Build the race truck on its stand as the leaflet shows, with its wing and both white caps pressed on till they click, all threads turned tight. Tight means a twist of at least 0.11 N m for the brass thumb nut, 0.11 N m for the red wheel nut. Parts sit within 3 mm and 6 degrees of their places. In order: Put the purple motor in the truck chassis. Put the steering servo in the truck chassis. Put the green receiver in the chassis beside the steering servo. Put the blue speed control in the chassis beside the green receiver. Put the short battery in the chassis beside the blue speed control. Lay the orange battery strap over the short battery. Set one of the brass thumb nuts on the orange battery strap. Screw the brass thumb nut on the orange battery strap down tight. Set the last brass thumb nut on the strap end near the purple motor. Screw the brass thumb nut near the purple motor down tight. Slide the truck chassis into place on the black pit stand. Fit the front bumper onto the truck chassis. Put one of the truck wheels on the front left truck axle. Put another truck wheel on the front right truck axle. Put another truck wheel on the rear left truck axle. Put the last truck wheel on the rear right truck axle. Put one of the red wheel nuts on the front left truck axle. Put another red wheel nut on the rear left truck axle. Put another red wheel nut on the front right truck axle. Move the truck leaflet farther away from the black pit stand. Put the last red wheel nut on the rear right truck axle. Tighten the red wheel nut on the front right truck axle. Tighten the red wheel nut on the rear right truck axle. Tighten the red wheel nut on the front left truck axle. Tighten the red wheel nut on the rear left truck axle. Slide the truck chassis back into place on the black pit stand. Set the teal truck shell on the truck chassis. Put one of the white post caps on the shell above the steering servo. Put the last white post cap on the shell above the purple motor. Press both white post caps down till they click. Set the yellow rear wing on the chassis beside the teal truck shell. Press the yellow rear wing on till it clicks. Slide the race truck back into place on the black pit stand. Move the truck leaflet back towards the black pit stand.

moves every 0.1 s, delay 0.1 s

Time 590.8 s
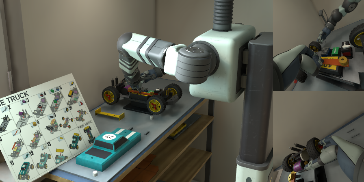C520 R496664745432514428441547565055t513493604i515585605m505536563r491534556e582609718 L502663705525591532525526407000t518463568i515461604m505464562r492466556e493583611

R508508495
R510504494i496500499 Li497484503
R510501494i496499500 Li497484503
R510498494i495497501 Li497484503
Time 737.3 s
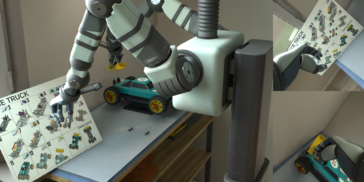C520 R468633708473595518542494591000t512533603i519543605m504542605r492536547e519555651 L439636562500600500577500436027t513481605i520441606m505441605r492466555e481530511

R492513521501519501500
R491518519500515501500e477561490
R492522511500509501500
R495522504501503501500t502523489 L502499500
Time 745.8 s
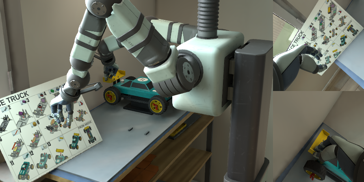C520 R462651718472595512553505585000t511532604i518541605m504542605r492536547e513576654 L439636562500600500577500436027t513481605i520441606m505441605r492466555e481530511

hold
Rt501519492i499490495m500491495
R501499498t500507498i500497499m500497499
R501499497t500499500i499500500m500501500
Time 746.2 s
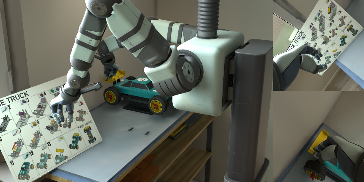C520 R462651718472595513553504585000t511532604i518541605m504542605r492536547e513577654 L440636562500600500577500436027t513481605i520441606m505441605r492466555e481530511

R500499497i499500500
R501497497i499500499m500500499
R502494497t500499499i500500499m500500499
R504488497t500497500i500502499m500502499
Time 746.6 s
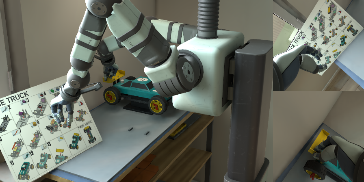C520 R462651717472595513553504585001t511531604i517544605m504545605r492536547e513575653 L439636562500600500577500436027t513481605i520441606m505441605r492466555e481530511

R506481497t501493500i500508499m500508499r500499502
R508478496t501494501i501510500m500509500r500498505
R508480496t501497501i502510500m500509500r500498506
R505487498i503506500m501505500r500499505
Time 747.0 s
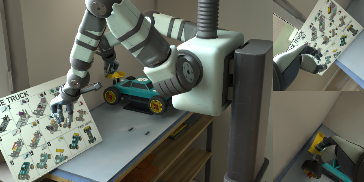C520 R463644716472595513552504585017t512525604i518554605m504554605r492535550e516567654 L439636562500600500577500436027t513481605i520441606m505441605r492466555e481530511

Rt501500500i502501500r500500504
R502499500i501498500m501499500
Ri500497501m500497501r500500502
Rm500497500
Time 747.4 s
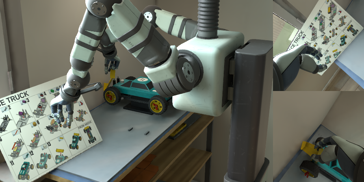C520 R464642716472595513552504585019t512525604i520556605m506557605r492534555e516566654 L439636562500600500577500436027t513481605i520441606m505441605r492466555e481530511

hold
hold
Rm500499500
hold
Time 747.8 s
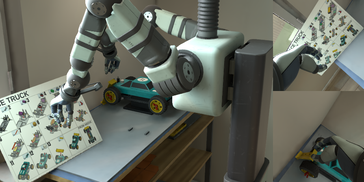C520 R464642716472595513553504585017t512525604i520554606m505555605r492534556e516566654 L440636562500600500577500436027t513481605i520441606m505441605r492466555e481530511

hold
hold
R506493495500495499500
R511487490501490498500
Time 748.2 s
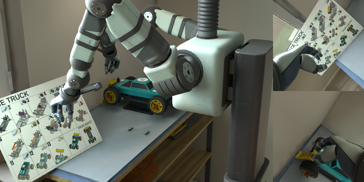C520 R464642716472595513552504585017t512525604i520554606m505554605r492534556e517564654 L439636562500600500577500436027t513481605i520441606m505441605r492466555e481530511

R515481485501486498500
R518480482501483497500
R517482482501482497500
R516486483502481497500
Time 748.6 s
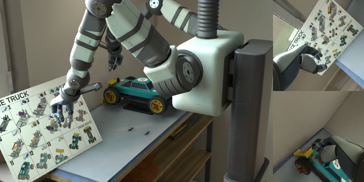C520 R470634709473596508533501594017t512525604i520554606m505554605r492534556e526548655 L440636562500600500577500436027t513481605i520441606m505441605r492466555e481530511

R515490485502481496500
R514493486502481496500
R513495486501482497500
R513496486501481497500
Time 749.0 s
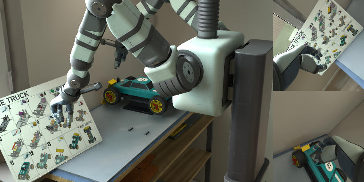C520 R476631703476597505506497600017t512525604i520554606m505554605r492534556e534538655 L439636562500600500577500436027t513481605i520441606m505441605r492466555e481530511

R512497487501482497500
R512497488501482496500
R512498488502481496500
R512499488502481497500
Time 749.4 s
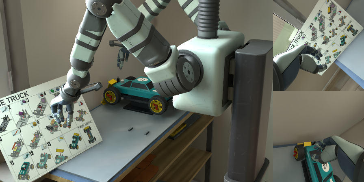C520 R481629698481598501479495598017t512525604i520554606m505554605r492534556e542533655 L440636562500600500577500436027t513481605i520441606m505441605r492466555e481530511

R512499487501481497500
R512499488501482497500
R511500488502482497500
R511500489502482497500
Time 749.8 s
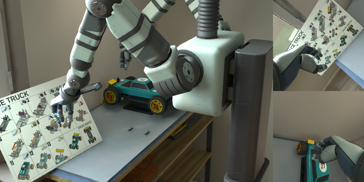C520 R485629693484599499456494590017t512525604i520554606m505554605r492534556e548530657 L439636562500600500577500436027t513481605i520441606m505441605r492466555e481530511

R510500489501481496500
R510501489501481496500
R511502488501481497500
R511501488502481497500
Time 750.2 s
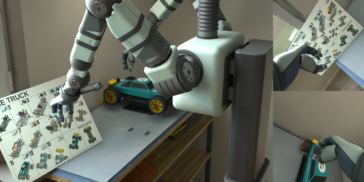C520 R489630688490600498431495573017t512525604i520554606m505554605r492534556e557529660 L439636562500600500577500436027t513481605i520441606m505441605r492466555e481530511

R512502486502481497500
R514504485502482496500
R516507482501482496500
R518510480501482497500
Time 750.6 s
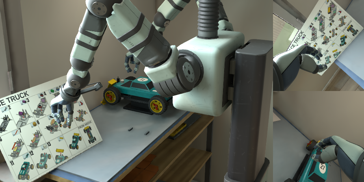C520 R495631682496600499415497552017t512525604i520554606m505554605r492534556e563528663 L440636562500600500577500436027t513481605i520441606m505441605r492466555e481530511

R518512479501484498500
R517511482501487498500
R511507488
R504502495500498499500
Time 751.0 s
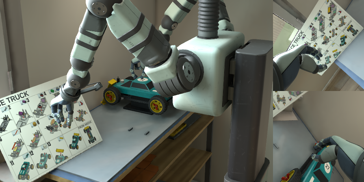C520 R502636675499600500405499533017t512525604i520554606m505554605r492534556e567530666 L440636562500600500577500436027t513481605i520441606m505441605r492466555e481530511

hold
hold
hold
hold
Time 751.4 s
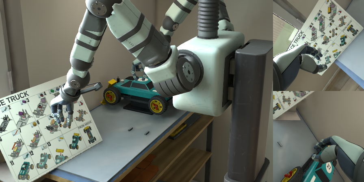C520 R502636674500600500405500532017t512525604i520554606m505554605r492534556e566530666 L439636562500600500577500436027t513481605i520441606m505441605r492466555e481530512

B500498498
B502491494
B504482488
B506472482
R503502505 B508463476
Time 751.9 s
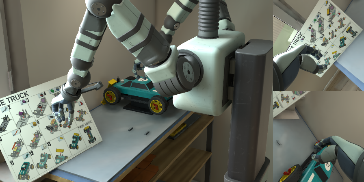C520 R505635679500600500406500534017t512525604i520554606m505554605r492534556e572530672 L441636568500600500576500435027t513481605i520441606m505441605r492466555e481530521

B509455470
B510449466
B511443462
B512438459
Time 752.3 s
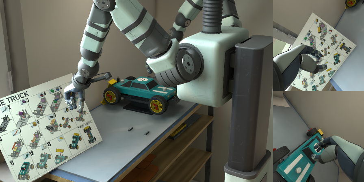C520 R520636701500600500409500542017t512525604i520554606m505554605r492534556e584530686 L447636595500600500570500429027t513481605i520441606m505441605r492466555e483530541

B512435456
B512433455
B512433455
B513433455
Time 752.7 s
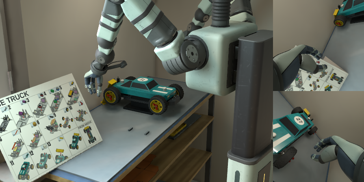C520 R546636731500600500415500553017t512525604i520554606m505554605r492534556e608530708 L461636635500600500561500421027t513481605i520441606m505441605r492466555e490530577

B512435457
B512439459
B511444462
B510452467
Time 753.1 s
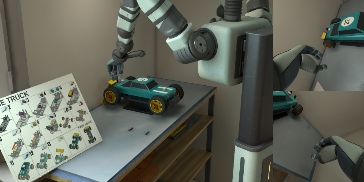C520 R581636761500600500423500564017t512525604i520554606m505554605r492534556e641530732 L483636679500600500549500413027t513481605i520441606m505441605r492466555e505530620

B508459473
B506467478
B505476484
B503486490
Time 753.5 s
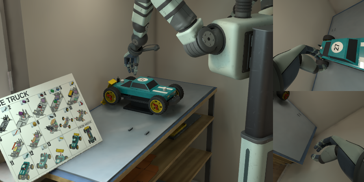C520 R601636776499600500428500570017t512525604i520554606m505554605r492534556e657530740 L497636700500600499543500410027t513481605i520441606m505441605r492466555e513530638

hold
hold
hold
hold
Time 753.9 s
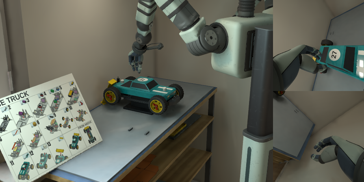C520 R604636777500600500429500570017t512525604i520554606m505554605r492534556e658530741 L499636703500600500542500409027t513481605i520441606m505441605r492466555e514530640

hold
hold
hold
hold
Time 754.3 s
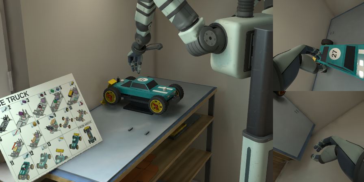C520 R604636777500600500429500570017t512525604i520554606m505554605r492534556e658530741 L499636703500600500542500409027t513481605i520441606m505441605r492466555e514530640

hold
L497496500500495500500t500501500i499499500m500499500
L494493503500490500500t500504500i499495500m500496500
L491490506500485500500t500508500i500492500m500492500
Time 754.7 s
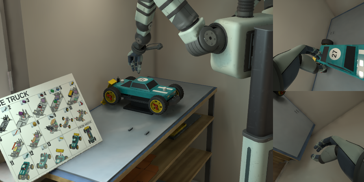C520 R604636777500600500429500570017t512525604i520554606m505554605r492534556e658530741 L498636703500600500544500410028t513481605i520441606m505440605r492466555e515529640

L490489507501482500500t500510500i500490500m500490500
L489489506501480500500t500510500i500491500m500491500
L490491505500480500500
L491494505500480500500
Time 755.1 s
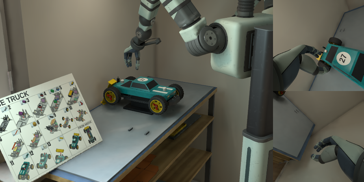C520 R604636777500600500429500570017t512525604i520554606m505554605r492534556e658530741 L494632706500600500564500423048t513491605i520430606m505430605r492466555e521526646

L491495505500480500500
L491497504500480500500
L492497504501480500500
L492498504501480501500
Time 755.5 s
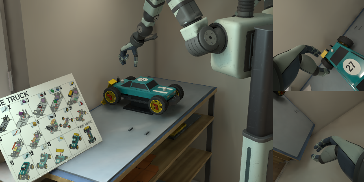C520 R604636777500600500429500570017t512525604i520554606m505554605r492534556e658530741 L489630709500600500585500448054t513494605i520428606m505428605r492466555e528525658

L492498504500480501500
L492498504500480500500
L493498504501480500500
L492499503501480500500
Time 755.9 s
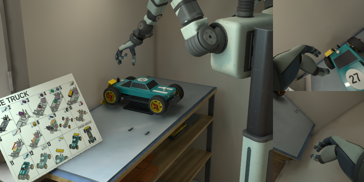C520 R604636777500600500429500570017t512525604i520554606m505554605r492534556e658530741 L486629711499600500596501471054t513494605i520428606m505428605r492466555e531526664

L492500503500480500500
L492500503500481500500
L493500503500480500500
L493501503500480500500
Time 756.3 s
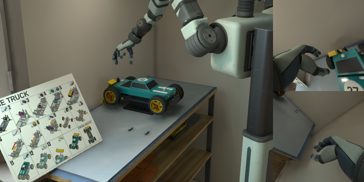C520 R604636777500600500429500570017t512525604i520554606m505554605r492534556e658530741 L483629713499600501600501503054t513494605i520428606m505428605r492466555e534531673

L493502503501480500500
L493502503501480500500
L493501503500480500500
L493502503500481500500
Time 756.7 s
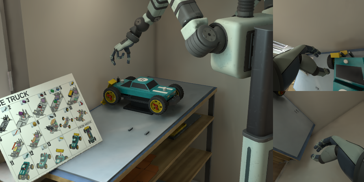C520 R604636777500600500429500570017t512525604i520554606m505554605r492534556e658530741 L480630714499600501596501528054t513494605i520428606m505428605r492466555e533535678

L492503503500480500500
L491505503500480500500
L490508504500480500500
L488514506501481500500
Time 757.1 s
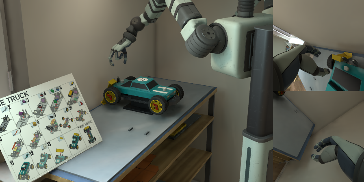C520 R604636777500600500429500570017t512525604i520554606m505554605r492534556e658530741 L476632716498600501582501557054t513494605i520428606m505428605r492466555e532545687

L486519507501481500500
L486521506500484500500
L489520505500487500500
L494512503
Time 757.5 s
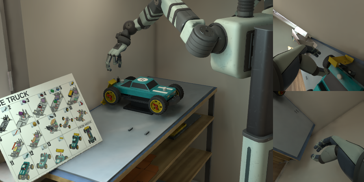C520 R604636777500600500429500570017t512525604i520554606m505554605r492534556e658530741 L471640719498600500565501576054t513494605i520428606m505428605r492466555e529561695

L498504500
hold
L501499498500499500500
hold
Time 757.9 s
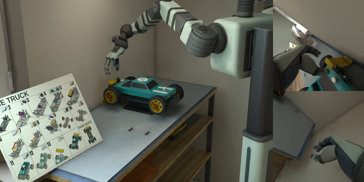C520 R604636777500600500429500570017t512525604i520554606m505554605r492534556e659530741 L470642720498600501562501579054t513494605i520428606m505428605r492466555e529563696

L500500499500500500500
hold
hold
hold
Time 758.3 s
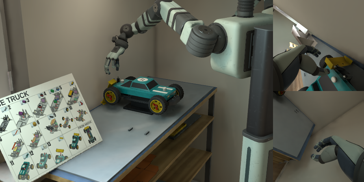C520 R604636777500600500429500570017t512525604i520554606m505554605r492534556e658530741 L469642720498600500562501579054t513494605i520428606m505428605r492466555e529563696

hold
L500499497
hold
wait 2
L499510496
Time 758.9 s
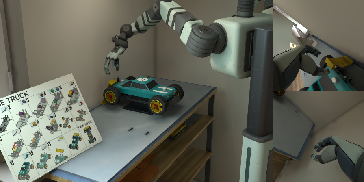C520 R604636777500600500429500570017t512525604i520554606m505554605r492534556e658530741 L469642720498600500562501579054t513494605i520428606m505428605r492466555e529563695

L499519494
L499523495500499499500
L499518497
L499511498
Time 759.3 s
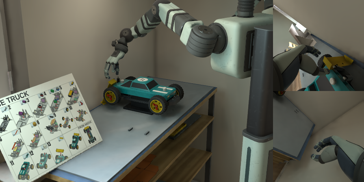C520 R604636777500600500429500570017t512525604i520554606m505554605r492534556e658530741 L469649719499600500561500579054t513494605i520428606m505428605r492466555e527567696

hold
L501500498
hold
hold
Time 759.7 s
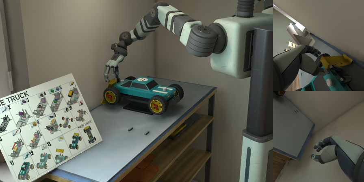C520 R604636777500600500429500570017t512525604i520554606m505554605r492534556e659530741 L469651719499600500561500579054t513494605i520428606m505428605r492466555e526568696

L500503498
L500507499
L500509499
L500507499
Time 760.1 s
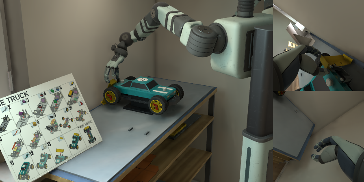C520 R604636777500600500429500570017t512525604i520554606m505554605r492534556e658530741 L469653719499600500561500579054t513494605i520428606m505428605r492466555e526570696

L501506498
L501504498
L500502498
hold
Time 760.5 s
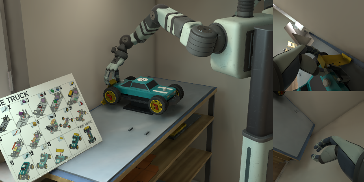C520 R604636777500600500429500570017t512525604i520554606m505554605r492534556e658530741 L469655719499600500561500579054t513494605i520428606m505428605r492466555e526571696

hold
hold
L501500498t500498500i500502500m500504500
L502500497t500497500i500504500m500505500
Lt500497500m500505500
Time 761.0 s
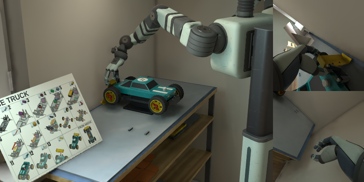C520 R604636777500600500429500570017t512525604i520554606m505554605r492534556e658530741 L469656719499600500561500579052t513494605i520429606m505430605r492466555e526571696

Lt500497500i500504500m500505500
Lt500497500i500504500m500505500
Lt500497500i500505500m500505500
Lt500501500i500505500m500500499
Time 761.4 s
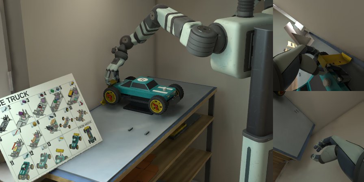C520 R604636777500600500429500570017t512525604i520554606m505554605r492534556e658530741 L469656719499600500561500579044t513491605i520434606m505435606r492466555e526571696

Li500501500m500501500
Lt500491499i500503499m500504499r500500499
L500498499t501482498i499507499m500508498r500500498
L499495498t501478496i499509498m500510497r500500497
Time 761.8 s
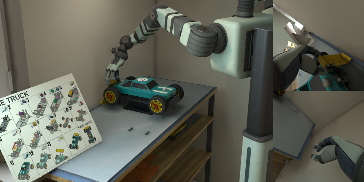C520 R604636777500600500429500570017t512525604i520554606m505554605r492534556e658530741 L469655719499600500561500579041t513490605i520436605m505436605r492466554e526571696

L498491498t501480497
L498488497t500487498i499508499m500510498r500500498
L497484497i499508499r500500498
L497480497r500500498
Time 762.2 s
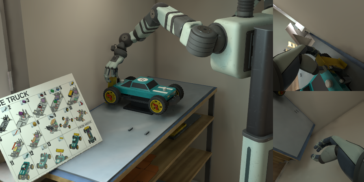C520 R604636777500600500429500570017t512525604i520554606m505554605r492534556e658530741 L468651718499600500561500579033t513485604i520439605m505441605r492466551e526568696

L498475498t500489498r500500498
L499475498
L500483498t500487498r500499498
L500493498
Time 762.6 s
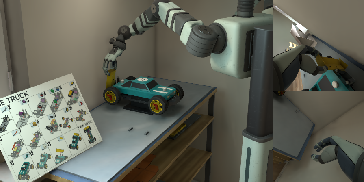C520 R604636777500600500429500570017t512525604i520554606m505554605r492534556e658530741 L467642718499600500561500579032t513485604i520439605m505441605r492466549e527563695

Lt501486498i500507499
Lr500499499
hold
Lt501486497i499508499m499507498r500499499
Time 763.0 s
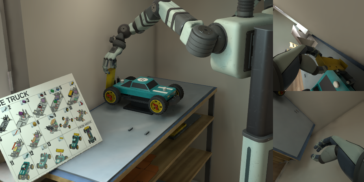C520 R604636777500600500429500570017t512525604i520554606m505554605r492534556e658530741 L467642718499600500561500579032t513484604i520439605m506441605r492465548e527563695

L499497497502501501500t501483496i499510498m499510497
L497491495506504503500
L494483493510507504500i498511498
L494479492513510505500t501484497
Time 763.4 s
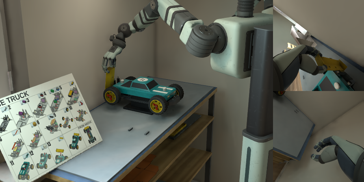C520 R604636777500600500429500570017t512525604i520554606m505554605r492534556e659530741 L465639717496600508565497576028t513482603i520441605m505443604r492464547e525555689

L495478492514511505500t501484497
L499480494515512504500t501484497i499511498m500508498
L502484497515512503500
L506487499515513503500
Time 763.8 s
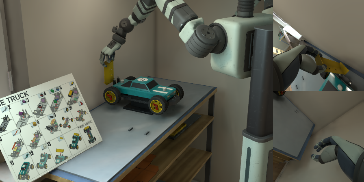C520 R604636777500600500429500570017t512525604i520554606m505554605r492534556e658530741 L465630716493595529577487562025t513481603i520442605m505445604r492464547e520540673

L508489499514513503500t501487498i499509498m500506498
L509489499515513502500t501490499i499508499m501505499
L510490500515513502500
L510491500515513502500t501489498
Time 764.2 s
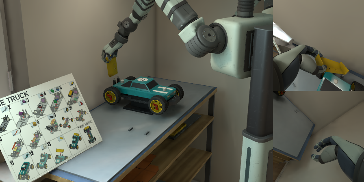C520 R604636777500600500429500570017t512525604i520554606m505554605r492534556e658530741 L468626717497587550588479543026t512482604i521442605m505445605r492464547e517533659

L509492501514514502500
L506494501514514502500
L503496500514514503500
L499498499514513503500
